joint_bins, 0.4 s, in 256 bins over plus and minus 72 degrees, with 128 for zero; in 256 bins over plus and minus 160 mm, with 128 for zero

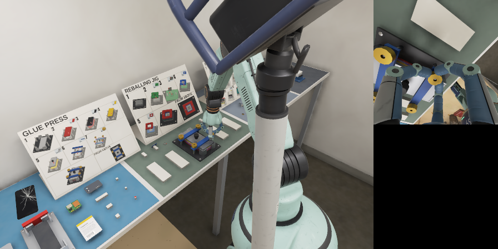R joints 33 32 109 7 33 147, 377 -261 49, -1 0 -100, -99 11 1, 18, tips 0 -17 130, 15 -2 130, -12 15 131. Torso joints 280. Base. Camera -145 567 839, 51 -62 -59, -78 -63 -1

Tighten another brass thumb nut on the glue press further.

128 128 128 128 128 128 54 128 116 132 144 129 133 118 142 135 128 128 128 128
